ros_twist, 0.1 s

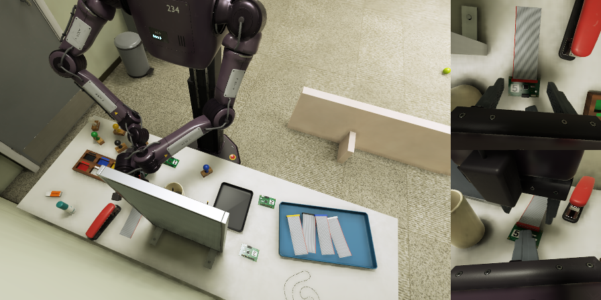R 486 -43 833, 77 36 -53, 42 -91 0, 0. L 534 -26 843, 21 1 -98, 1 -100 -1, 72. Base. Camera 699 384 1741, -48 -16 -87, -35 94 2

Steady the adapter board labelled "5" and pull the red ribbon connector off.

right_twist: {linear: {x: 0.001, y: 0.004, z: -0.002}, angular: {x: 0.00, y: 0.00, z: 0.00}}
right_gripper: {position: 0.000}
left_twist: {linear: {x: 0.000, y: 0.000, z: 0.000}, angular: {x: 0.00, y: 0.00, z: 0.00}}
left_gripper: {position: 0.072}
cmd_vel: {linear: {x: 0.000, y: 0.000}, angular: {z: 0.00}}
